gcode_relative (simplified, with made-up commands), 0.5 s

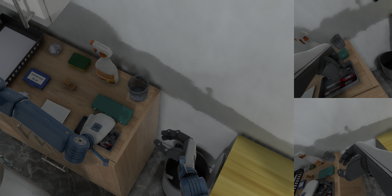R 576 -274 982, 11 89 -44, 92 -26 -30, 24, tips 21 44 177, 34 90 178, 9 89 178, -14 57 94, -30 55 84. L 540 -42 828, 19 1 -98, -98 -3 -19, 0, tips 21 -55 176, 23 -77 178, 9 -62 104, -14 -57 93, -30 -55 83. Camera 110 -457 2382, 38 21 -90, 48 -88 0

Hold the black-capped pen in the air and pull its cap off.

T1 G91 G1 X0.0 Y0.0 Z0.0 A0.0 B0.0 C0.0 S23.9
T2 G91 G1 X1.7 Y-0.9 Z-0.3
T2 M100 (thumb) -0.9 -1.6 0.3
T2 M100 (index) -0.5 1.0 0.0
T2 M100 (middle) 0.0 0.0 -6.4
T2 M100 (ring) 0.5 -0.8 -4.1
T2 M100 (little) 0.2 -1.2 -5.0
